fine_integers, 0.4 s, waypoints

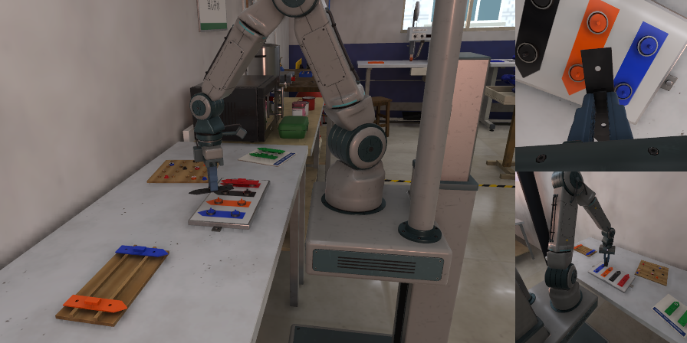R 441 3 85, 0 0 -100, -46 89 0, 13. Base. Camera 127 945 499, 18 -92 -36, -98 -18 -3
44089,258,8528,-7348,30505,9,1264,0,0,0

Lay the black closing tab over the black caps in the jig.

41377,-7266,8038,-11,31334,51,0,4,1,1
